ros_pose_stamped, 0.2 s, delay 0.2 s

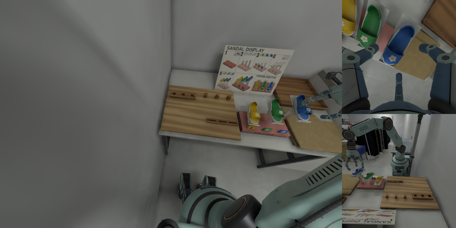R 437 -410 1029, 22 -1 -97, 0 -100 1, 98, tips 0 -57 147, 49 28 146, -49 29 147. Base. Camera 42 218 1465, 52 7 -85, 13 -99 0
pose: {position: {x: 0.4367, y: -0.4099, z: 1.0291}, orientation: {x: 0.994, y: 0.001, z: 0.112, w: 0.003}}
gripper: {position: 0.0979}
thumb: {thumb_x: 0.0000, thumb_y: -0.0571, thumb_z: 0.1469}
index: {index_x: 0.0491, index_y: 0.0280, index_z: 0.1464}
middle: {middle_x: -0.0495, middle_y: 0.0287, middle_z: 0.1467}
base: {forward: 0.0000, left: 0.0000, turn_left: 0.000}

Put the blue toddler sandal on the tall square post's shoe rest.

pose: {position: {x: 0.4075, y: -0.3870, z: 1.0712}, orientation: {x: 0.981, y: -0.001, z: 0.166, w: 0.103}}
gripper: {position: 0.0985}
thumb: {thumb_x: 0.0000, thumb_y: -0.0577, thumb_z: 0.1468}
index: {index_x: 0.0494, index_y: 0.0281, index_z: 0.1463}
middle: {middle_x: -0.0498, middle_y: 0.0290, middle_z: 0.1467}
